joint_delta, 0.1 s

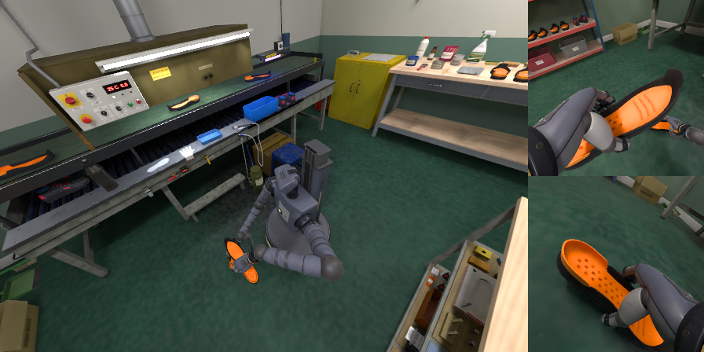R joints 18 19 -40 74 2 -44 58, 559 -139 44, 6 20 -98, 98 -18 2, 71, tips 15 5 125, 21 91 126, 4 91 126, -12 99 122, -28 106 101. L joints -27 130 40 120 101 -40 74, 501 155 573, -1 -43 -90, -100 -5 4, 65, tips 15 -5 124, 21 -87 126, 4 -84 126, -12 -83 121, -27 -88 110. Torso joints 109. Base. Camera 469 598 1592, -27 -66 -70, -88 47 -10

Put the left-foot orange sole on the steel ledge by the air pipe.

R500500500502500499500484t501511499i500492500m500497500r500500500 L501500500500501499500485t501491500i500506500m500503500r500500500l499497499 B500500500
